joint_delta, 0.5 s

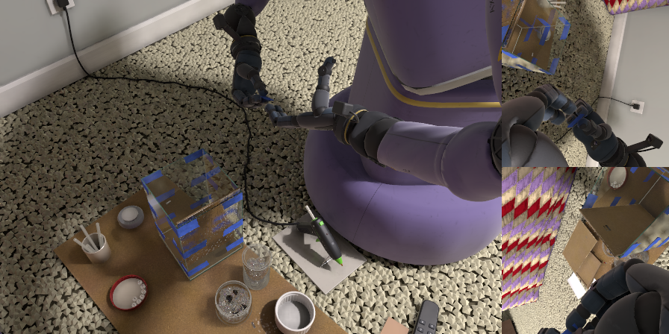R joints 52 14 -73 79 101 -36 63, 427 130 437, -50 85 17, 36 38 -85, 0, tips 17 34 106, 26 46 107, 7 46 107. L joints 33 69 -88 118 63 37 107, 363 171 497, 26 -92 30, -61 8 79, 83, tips 17 31 91, 26 -112 93, 7 -112 93. Torso joints 16. Camera 457 747 942, -1 -65 -76, -100 2 0

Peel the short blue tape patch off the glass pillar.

R499500500499501500499500t501506498i500495498m500497499 L452476539493610542225500t500487510i500523514m500523514
